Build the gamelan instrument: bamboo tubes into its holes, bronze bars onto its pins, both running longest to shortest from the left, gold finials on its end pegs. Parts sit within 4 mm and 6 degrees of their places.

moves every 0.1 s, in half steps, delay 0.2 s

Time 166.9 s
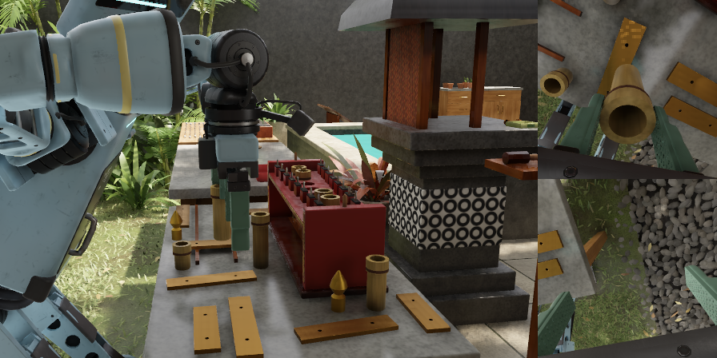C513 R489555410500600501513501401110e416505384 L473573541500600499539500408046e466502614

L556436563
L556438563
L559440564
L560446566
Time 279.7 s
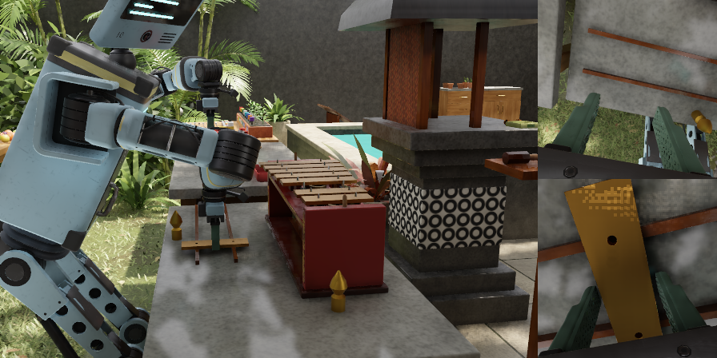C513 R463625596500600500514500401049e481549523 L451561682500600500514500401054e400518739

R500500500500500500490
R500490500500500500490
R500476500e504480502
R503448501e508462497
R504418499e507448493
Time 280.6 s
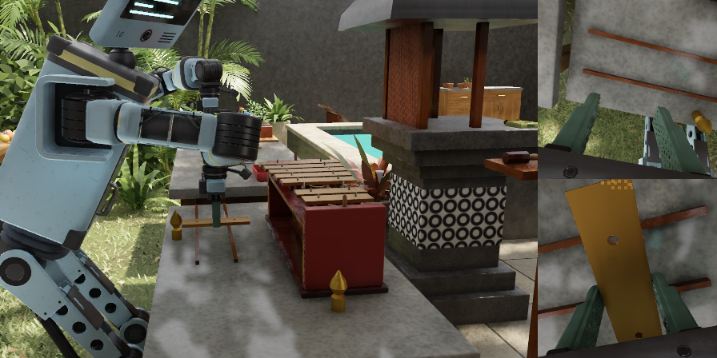C513 R465606595500600501513501401048e482539521 L451561682500600500514500401054e400518739

R546396485499500498500e495440475
R554400482e492442474
R561408480e489450474
R572418474e487460467
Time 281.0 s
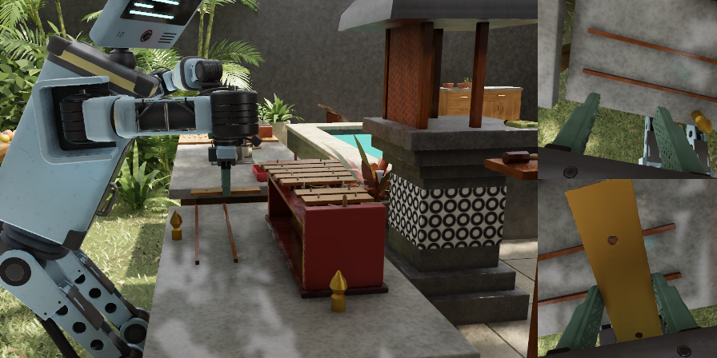C513 R473583592500600500514500401048e482526515 L451561682500600500514500401054e400518739

R582434470e488468472
R591452466e491482480
R598466466e494494485
R603482466e497498492
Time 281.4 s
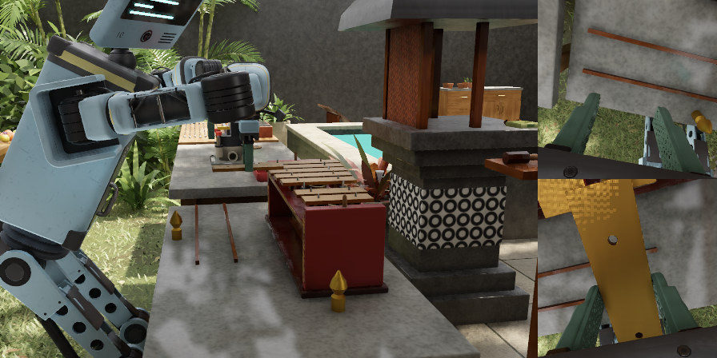C513 R489567586500600500514500401048e479517509 L451561682500600500514500401054e400518739

R604494464e501504502
R606496463e503502508
R601500467
R593504470
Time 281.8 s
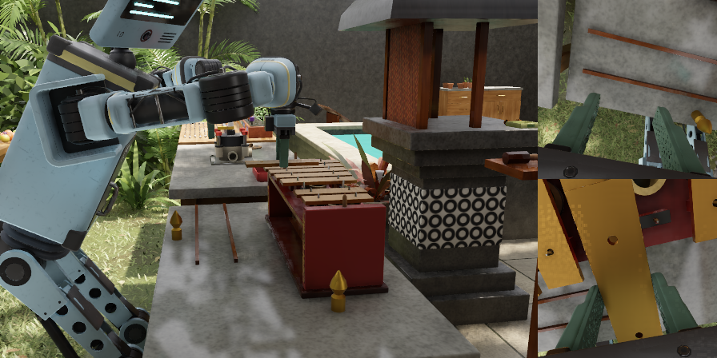C513 R511564578499600500514500401048e479517507 L451561682500600500514500401054e400518739

R573504476
R547508484
R523506494
R506502498499498498500
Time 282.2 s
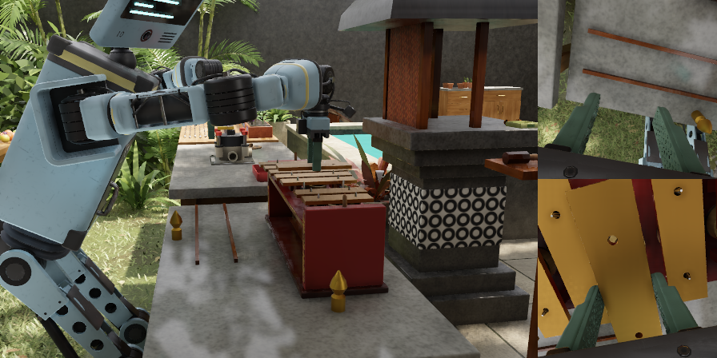C513 R529565571499600500513500401048e480518511 L451561682500600500514500401054e400518739

R500498500
hold
hold
R508506502500502500500
R518516505
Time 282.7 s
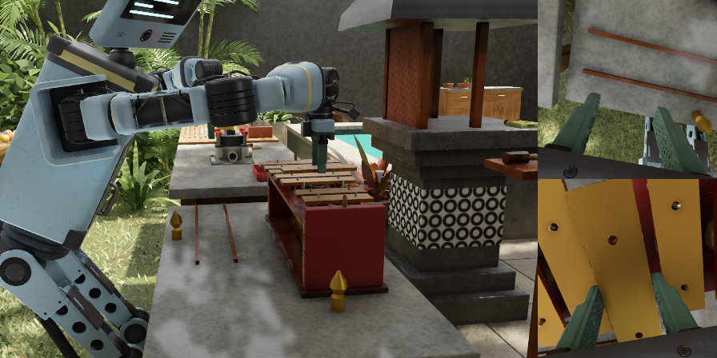C513 R531566571500600500514500401048e481519512 L451561682500600500514500401054e400518739

R518520505
R512516504
R504514499
R500514500
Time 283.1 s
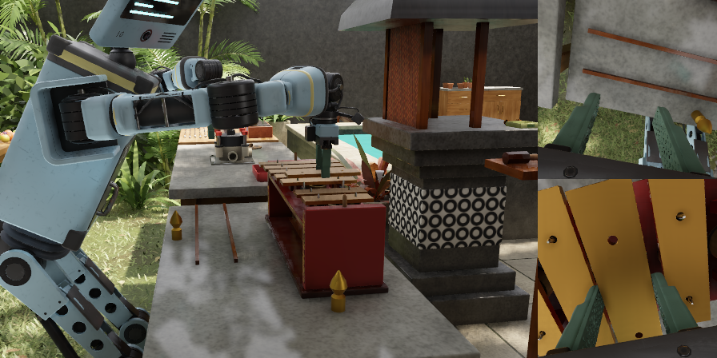C513 R534570571500600500513500401048e481521514 L451561682500600500514500401054e400518739

R500516500
R498516501e500500500
R498516501
R499512498
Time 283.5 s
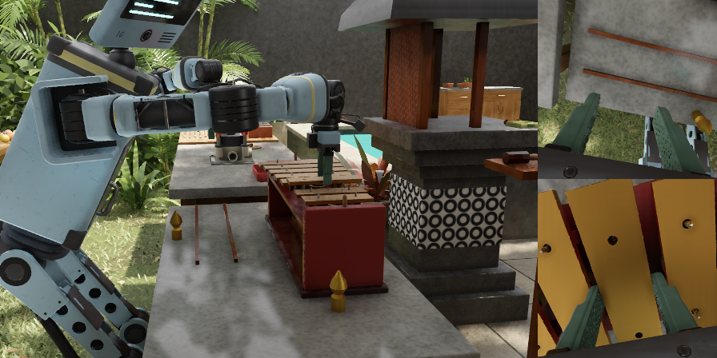C513 R535574571500600500513500401048e482523515 L451561682500600500514500401054e400518739

R499508498
hold
hold
R498502501499500498510
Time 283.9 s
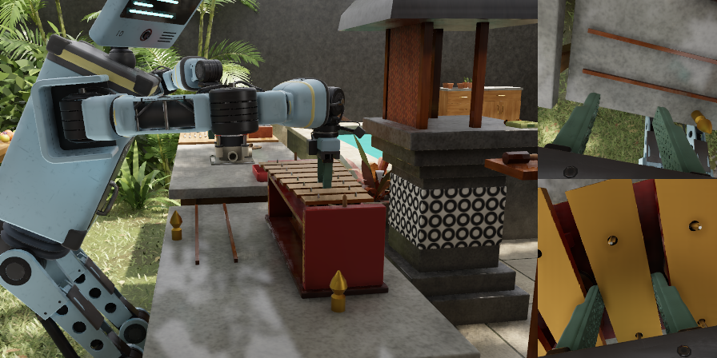C513 R535578571500600500513500401048e482524514 L451561682500600500514500401054e400518739

R498502501499500498506
hold
hold
R502494499
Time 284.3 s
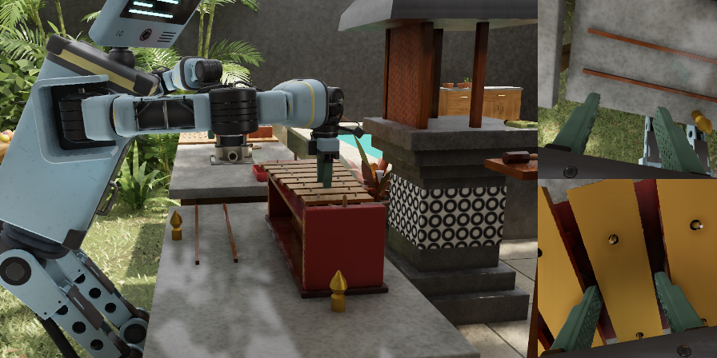C513 R535578571500600500514500401054e482524515 L451561682500600500514500401054e400518739

R502480499
R500470493
R500472478
R501478456
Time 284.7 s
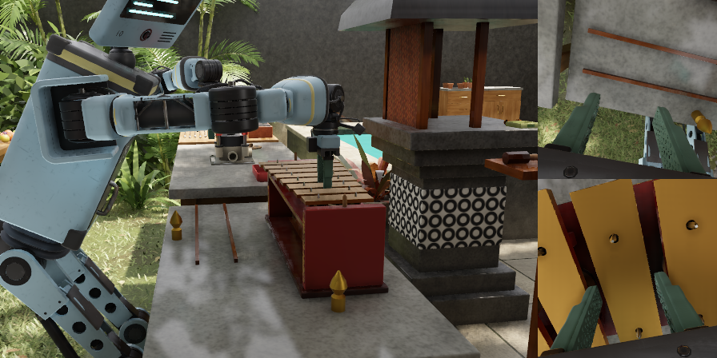C513 R535575571501600500514499401054e482523515 L451561682500600500514500401054e400518739

R503482430
R502484408500500500508
R501484400e476492434
R503486398e469488434
